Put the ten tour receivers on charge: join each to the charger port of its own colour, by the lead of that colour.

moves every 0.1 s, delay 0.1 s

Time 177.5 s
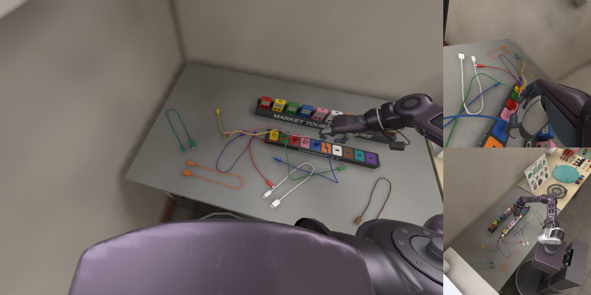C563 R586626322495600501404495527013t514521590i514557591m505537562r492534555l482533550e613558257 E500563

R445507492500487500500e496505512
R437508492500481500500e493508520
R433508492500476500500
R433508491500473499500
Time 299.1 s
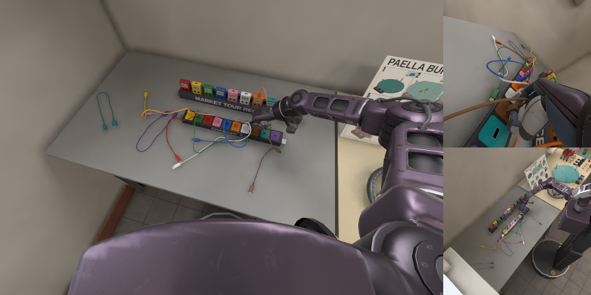C563 R533647348492600505403491525006t515525591i515550592m506538552r492536547l482535543e587569296 E500563

hold
hold
hold
hold
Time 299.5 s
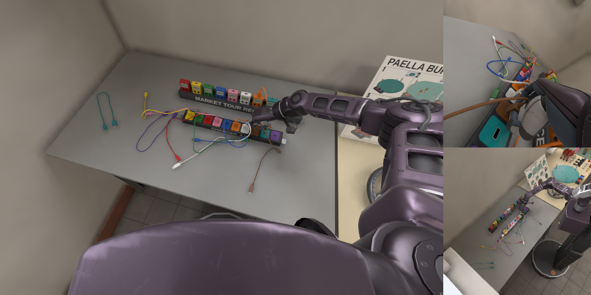C563 R533647348492600505403491525006t515525591i515550592m506538552r492536547l482535543e587569296 E500563

hold
R499501499
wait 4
Rt502520489i504482487m500500501
R500501498501500501500t501512494i502491493m500499504r500500501l501499503
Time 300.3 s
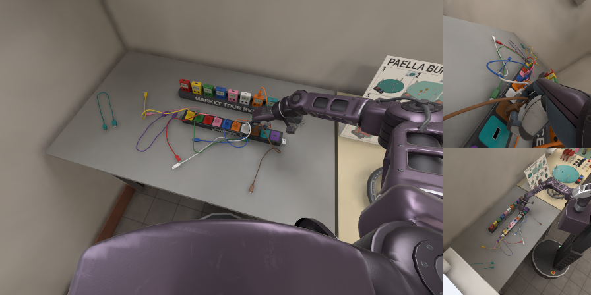C563 R533647348492600505403491525006t515525591i515550592m506538552r492536547l482535543e587569296 E500563

R500501498501500503500t500501499i500502498m499499508r500498505l500499503
R501500498501500505500t499497500i499506500r500498507l500499504
R500500499502500506500i499506500m500500505
R500500499503500507500t499497500i499505500m500500502r500500504
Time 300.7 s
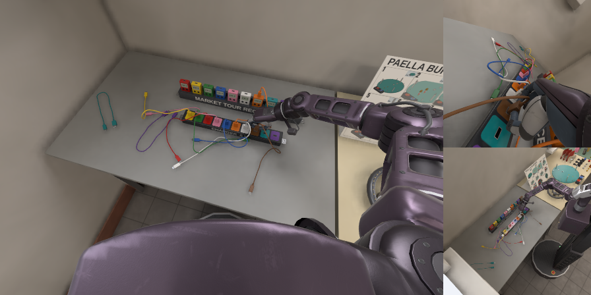C563 R533647348487599506404486524008t515524590i515554592m505537560r492534553l481533547e588571294 E500563

R500499499502500507500t500499500m500500502l501500501
R501498499502500506500i500502500l501500501
R500498499501500504500i500499500l500500501
R499498500501500503500l500500501
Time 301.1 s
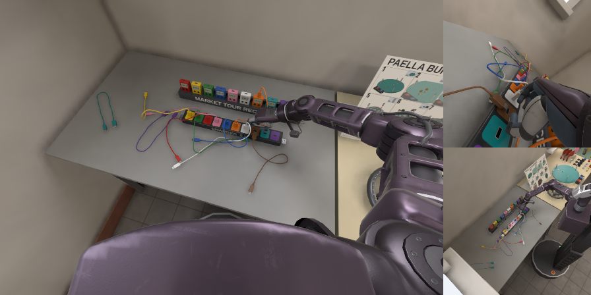C563 R533647348479597509406477524012t514522590i514558591m505537562r492534556l482533548e589575291 E500563

R499496500500500500500l500500501
R499495499499500497500
R499493497494501495500
R498492496490503493500l500500501
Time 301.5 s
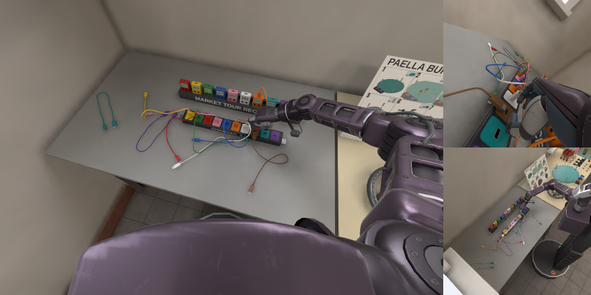C563 R533645348481598506405480525012t514522590i514556591m505537562r492534556l482533549e590573292 E500563

R497493497490502490500
R497494499493501489500
R497496500497500492500
hold
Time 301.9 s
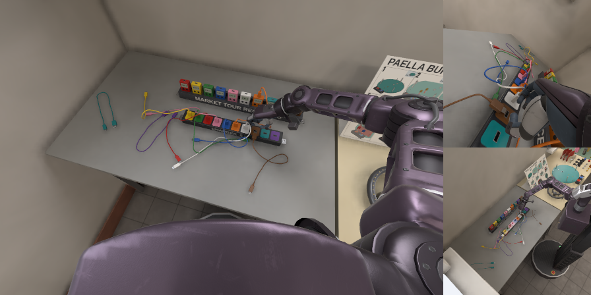C563 R533643347492600496404493528011t514523590i514556591m505537562r492534556l482533550e588567296 E500563

hold
hold
R498498492508500496500t500497500i500503500
R496496486516499492500
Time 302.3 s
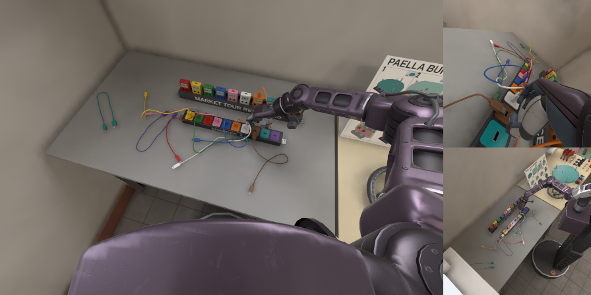C563 R533643346495600499404496528012t514522590i514557591m505537562r492534556l482533550e588564296 E500563

R495494482520499490500e506462503
R495494486514499494500e500471505
Ri500501500e499485503
hold
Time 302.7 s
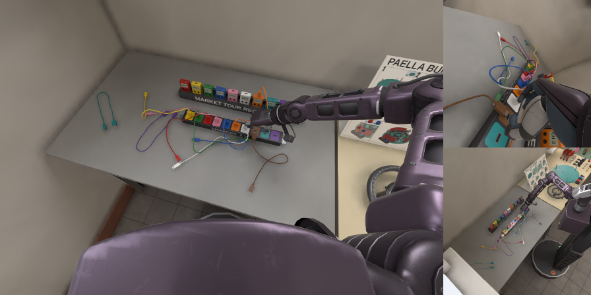C563 R532642342504598518404499527016t514520590i514559591m505537562r492534556l482533550e590555297 E500563

hold
hold
R495504494503498499500e510518488
R497507493508499498500e516534478
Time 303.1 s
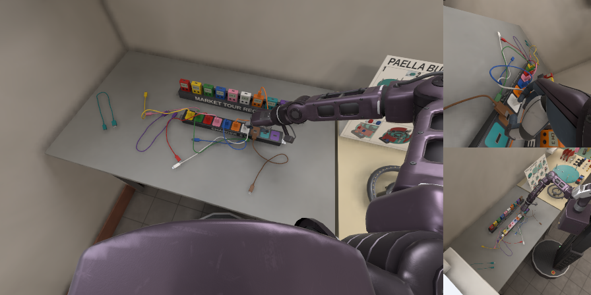C563 R531641342504598519403499526016t514520590i514560591m505537562r492534556l482533550e590554297 E500563

R500508493511500497500e517536474
R501507494512500497500e512528478
R499508494511500497500e508525481
R498510497508500498500e504522486
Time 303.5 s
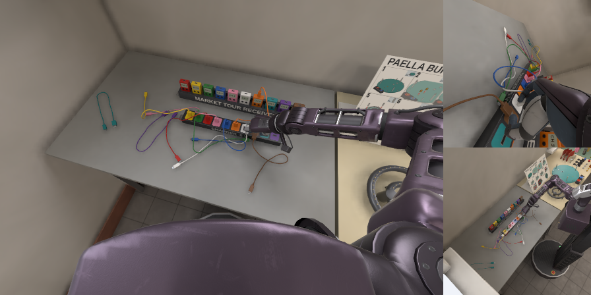C563 R531644340507595532403499525016t514520590i514560591m505537562r492534556l482533550e595566289 E500563

R499511499i500499500e500516492
R499511500
R499510500
R499508499
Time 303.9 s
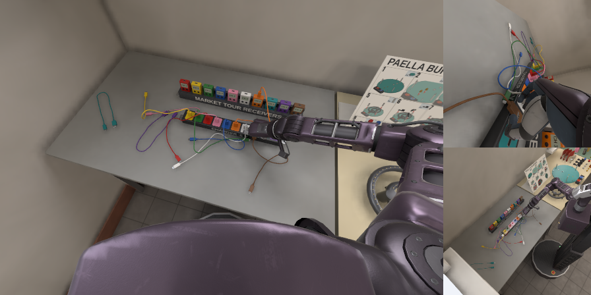C563 R531649340508593536403499525016t514520590i514559591m505537562r492534556l482533550e595573286 E500563

hold
Ri499500501
hold
hold
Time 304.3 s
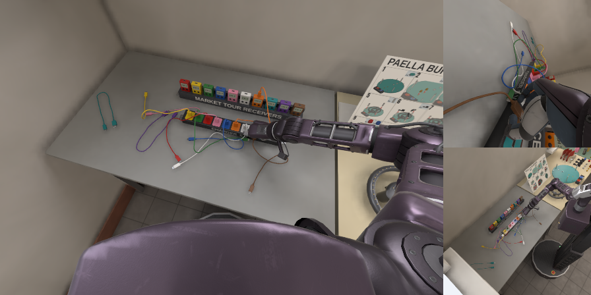C563 R531650340508593536403499525016t514520590i514559592m505537562r492534556l482533550e595574286 E500563

R499500500t500502500i500497500
Rt500505500i501494499
Ri501494499
R499500499i501494500
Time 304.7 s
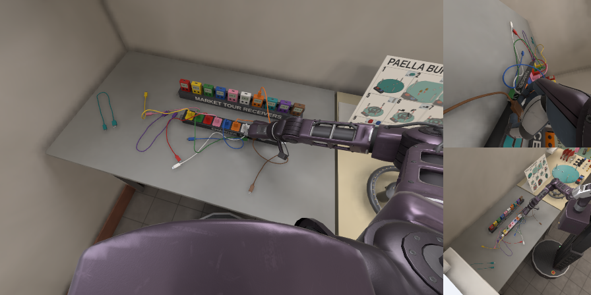C563 R531650340508593536403499525011t514522590i514555592m505537562r492534556l482533550e595574286 E500563

Rt500502500i500495500
Ri500495500
Rt500499500i500498499
Rt500503498i501495497m500500499r500500498l501500499
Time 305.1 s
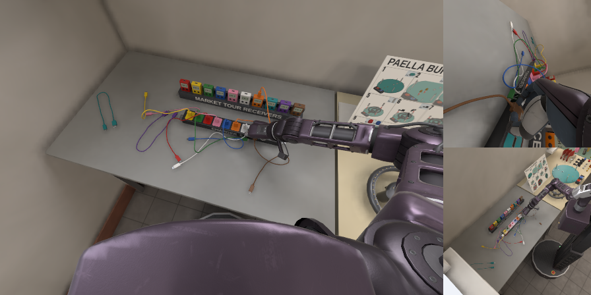C563 R531650340508593536403499525007t514524591i515551592m505537562r492534556l482533550e595574286 E500563

Rt501507497i502492496m500500497l501500498
R499497500t501508497r500500497
R499493499m500500497l500500498
R499487499i501492496m500500497r500500498l500500498
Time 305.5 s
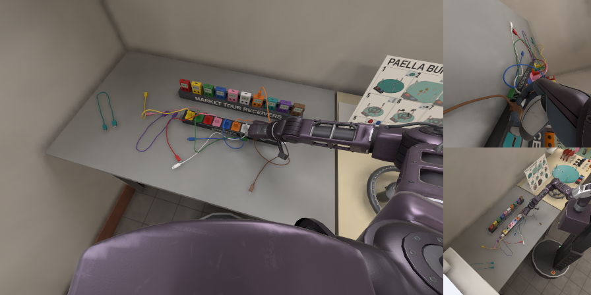C563 R531649339508593536403499525006t515525590i516550592m505537559r492534553l482533548e595573285 E500563

R500482500r500500498
R499476500m500500497r500500498l501500498
R499472499
R499477499m500500498r500500498l500500498
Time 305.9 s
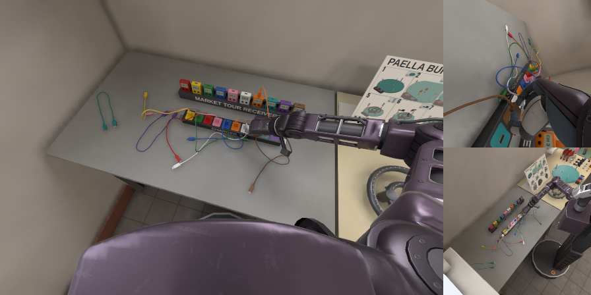C563 R531642340508593536403499525006t515525590i516550592m505537556r492534551l483533546e597570285 E500563

Rm500500498r500500498l500500498
R499497500
hold
Rm500501499r500501499l500501499
R503501499t501508496i501490495
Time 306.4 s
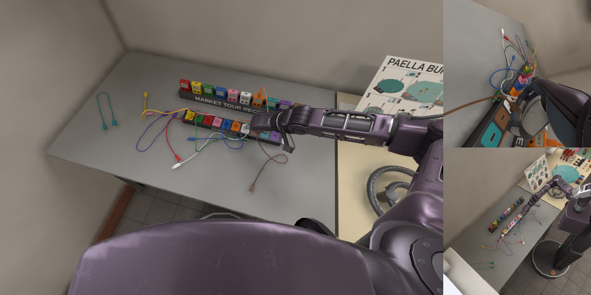C563 R531638340508593536403499525006t515525590i516550592m505537554r492534549l482533544e598567285 E500563

R517503500498500501500t501509496r500501499
R530505501496500502500i502489494l500501499
R534505504495501503500r499501499
R531504506495501503500e504486499
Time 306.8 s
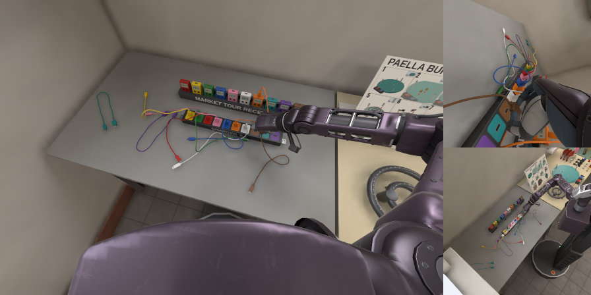C563 R537639340507594534403498525006t515525590i515550592m505538553r492535548l482535543e600563284 E500563

R527505511495501503500e504504493
R524508519495501503500e500518494
R519511523
R512514521
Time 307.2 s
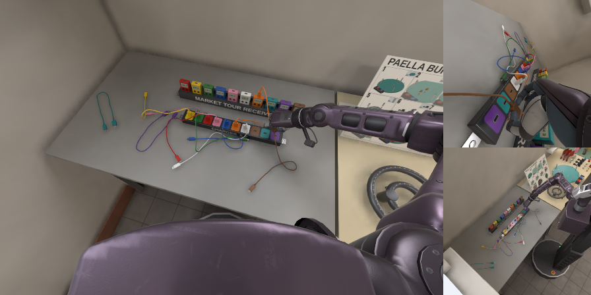C563 R549642344504596527404496527006t515525590i517550592m505538553r491535547l482535543e601563283 E500563

R506514514
R502509506500500500500
R500503501
hold
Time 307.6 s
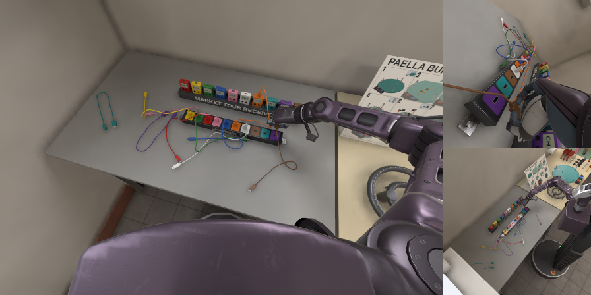C563 R553647350502597526404495527006t515525590i517550592m505538553r491535547l482535543e598569284 E500563

hold
hold
hold
R499498500
hold
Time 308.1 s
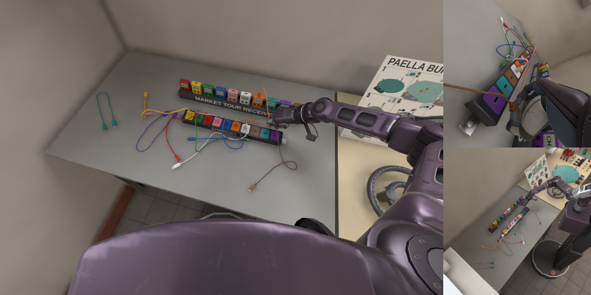C563 R553647350502597526404495527006t515525590i517550592m505538553r491535547l482535543e598569284 E500563

hold
hold
R498504500
R498508500t500508497i500491495r500501499
R498509499t500506497i500492496
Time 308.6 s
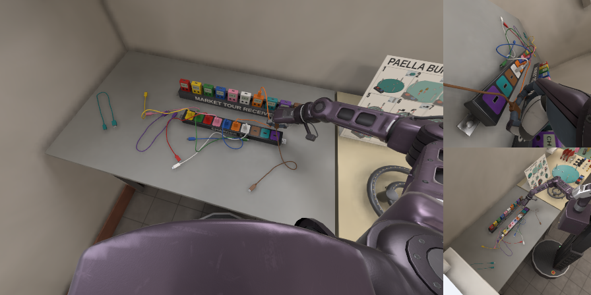C563 R553647351502597526404495527006t515525590i517550592m505538553r491535547l482535543e597569285 E500563

R499506499t500506498i500493497
R499505501t500505498
R499506501r500500501
R499506501i501494497l500500501
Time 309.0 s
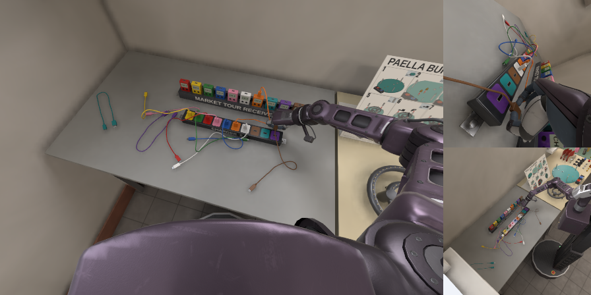C563 R553650351502597526404495527006t515525591i515550593m505538553r491536547l482535542e596572285 E500563

R500505500m500500501
R499505498
R499504498t500504498r500499501l501499501
R499503498m500499501
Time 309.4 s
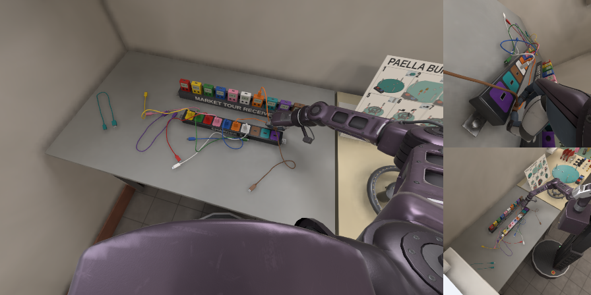C563 R553652351502597526404495527006t514525591i515550593m505538554r491536548l481535543e595574285 E500563

R499502498
hold
R498500498m500500501
Rl500500501
Rr500500501
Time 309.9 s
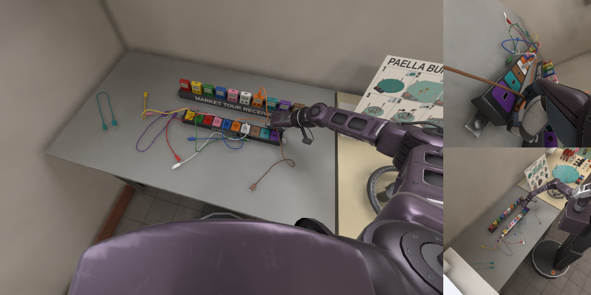C563 R552653351502597526404495527006t514525590i515550593m505537555r491535549l482534544e595574285 E500563

hold
hold
R499488500t501506498i501492496
R499477500497499501500t501509496i502490494m500500499r500500499l500500499
R497472493489500504500i502489494r500501498l500501499e505481503
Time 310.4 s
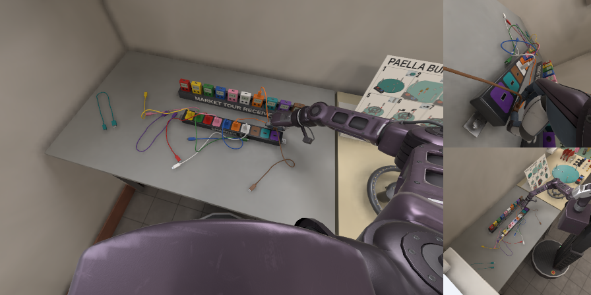C563 R552651351502597525404495527006t514525591i515550593m505537555r491535550l482534545e595573285 E500563

R494477482480500506500m500501498l500501498e502483506
R491486472474500507500
R490495466472500508500
R490500463473500508500
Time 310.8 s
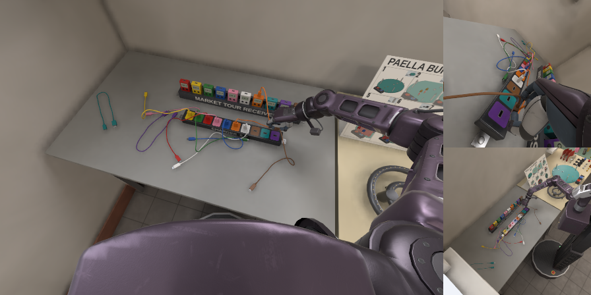C563 R550643342494600499404495528006t514525591i515550593m505538553r492536548l482535543e597567286 E500563

R490504465476500507500
R492511476485500504500
R496517489
R499514499500499500500
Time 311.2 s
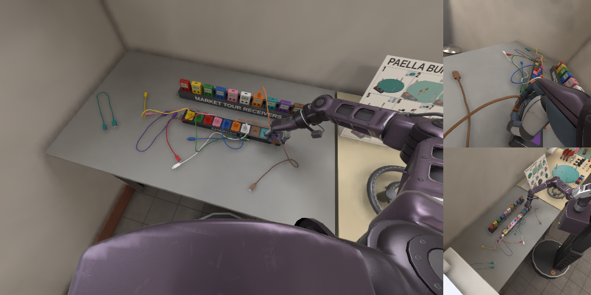C563 R547646330486595472405495530006t514525591i515550593m505538553r492536548l482535543e596570287 E500563

R501507504503500499500
R501499507508500498500
R502496507514500496500e508491495
R502496507518500495500
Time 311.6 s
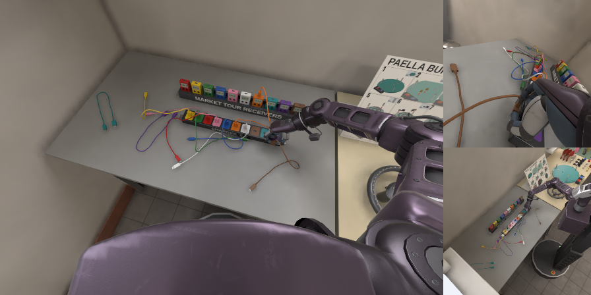C563 R547649332488597478405495529006t514525591i515550593m505538553r492536548l482535543e595572286 E500563

R502497507519500494500
R501498506518500495500
R500498505515500496500
R499499502509500497500
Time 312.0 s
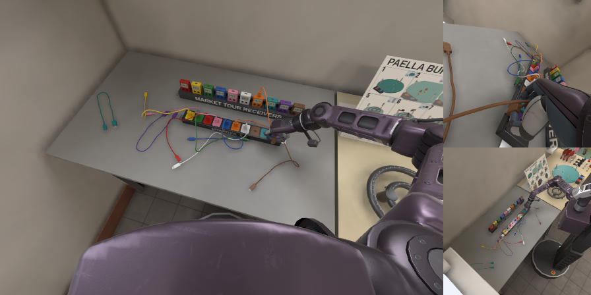C563 R548648336495600502404495528006t514525591i515550592m505538553r492536548l482535543e599569283 E500563

R499499500504500499500
R499498498
R498497497
R498493497498500500500
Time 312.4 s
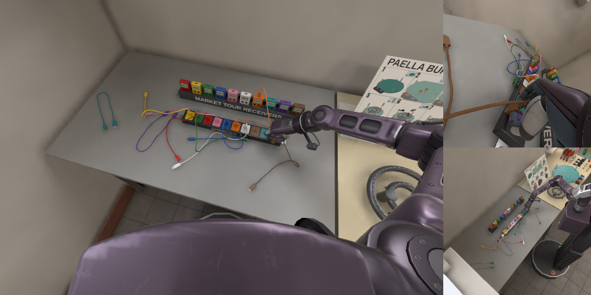C563 R548648336496600508404494528006t514525591i515550592m505538553r492536548l482535543e600568282 E500563

R499490499497500501500
R499492499497500501500
hold
hold
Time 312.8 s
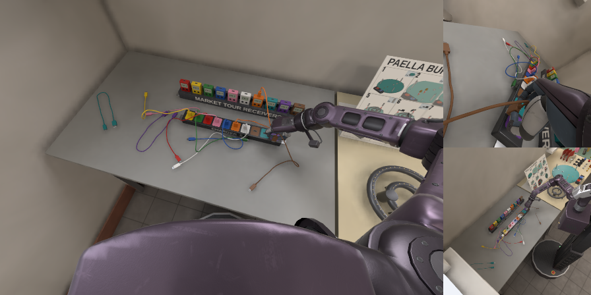C563 R548645335495600505404494528006t514525591i515550592m505538553r492536548l482535543e601566281 E500563

R499500500
hold
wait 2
R484496510499500500500t501512495i502488493
R469492521498500500500t502518491i504483489e481498527
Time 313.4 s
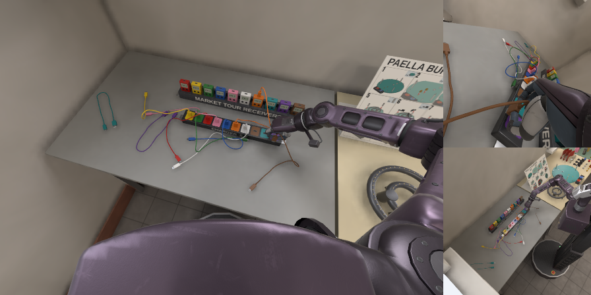C563 R548645336495600505404494528006t514525591i515550592m505538553r492536548l482535543e601567281 E500563

R462490528497500500500t503521488i505480486
R464491526r500500499
R474497518
R485502510
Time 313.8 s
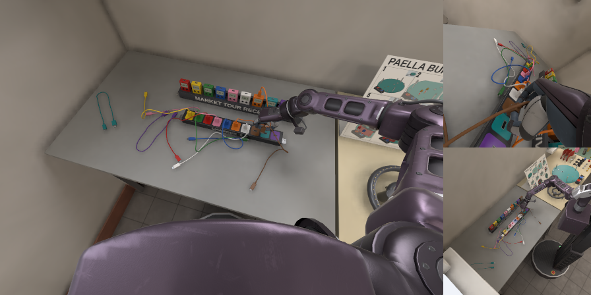C563 R536642344495600501404495528006t514525591i515550593m505538553r492536547l482535543e592566292 E500563

R494503504
hold
R499500499
R499500499500500500500
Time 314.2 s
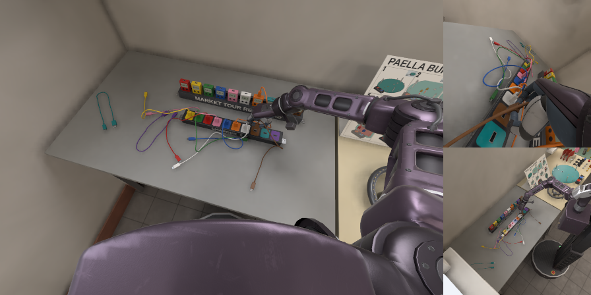C563 R532643348495600502404495528006t515525591i515550593m505538553r492536547l482535543e589567295 E500563

hold
hold
hold
R500501499506500502500
R501503500511500503500
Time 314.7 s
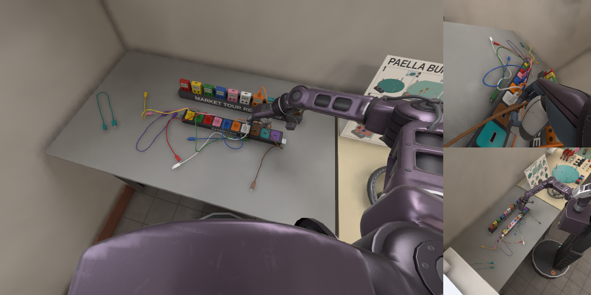C563 R532643348495600502404494528006t515525591i515550593m505538553r492536547l482535543e589567295 E500563

R501504500509500502500
R499504499
R499504499
R499503499
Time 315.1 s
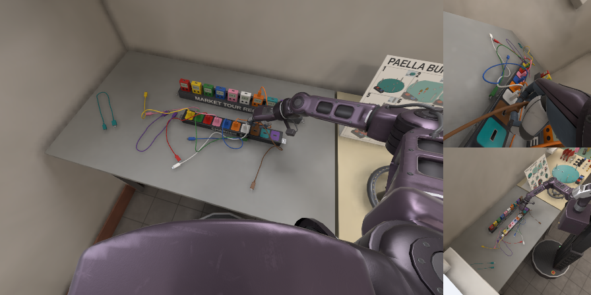C563 R532645348492599512404489527006t515525591i515550593m505538553r492536547l482535543e591570292 E500563

R499502500
R499502500
R500501500500498500500
R500500499500497500500
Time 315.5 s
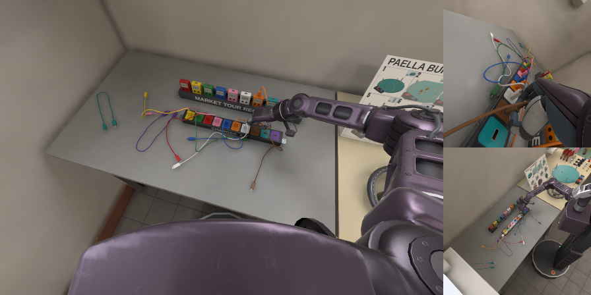C563 R532646348492599512404489527006t515525591i515550593m505538553r492536547l482535543e590571292 E500563

R500500498500499500500
R499501497500502500500
R498501497500504500500
R497501498500504500500
